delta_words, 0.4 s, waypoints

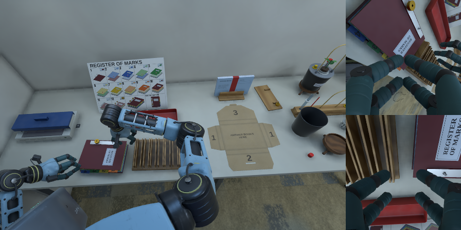R -250 781 427, 0 100 9, -100 0 2, 34, tips 18 -25 131, 19 25 131, -19 25 131, -19 -25 131. L -437 741 288, 47 72 50, 50 -69 53, 0, tips 19 9 131, 19 -7 130, -19 -7 131, -19 6 131. Base. Camera 909, -3 81 58, 100 3 0

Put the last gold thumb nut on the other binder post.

R right 1 open 1t500500500i500500500m500500500r500500500 L right 1 tipaway 0t500477486i500531477m500532475r500467474 B457411516
